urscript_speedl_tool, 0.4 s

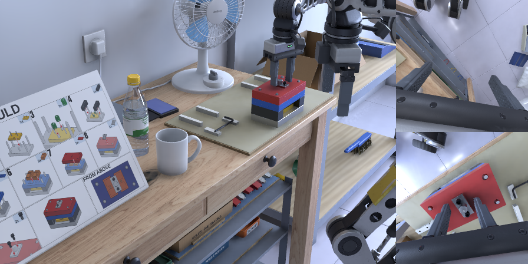R 240 629 1562, 0 100 0, -83 0 -56, 46. L 275 471 1074, 0 100 0, 5 0 -100, 110. Base. Camera 754, 0 46 89, 100 0 0

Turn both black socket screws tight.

speedl(in_tool([-0.010, 0.004, 0.003, 0.00, 0.00, 1.23]), a=5) # right
rq_move(149) # right
speedl(in_tool([0.000, 0.000, 0.000, 0.00, 0.00, 0.00]), a=5) # left
rq_move(0) # left
set_base([0.000, 0.000, 0.000])
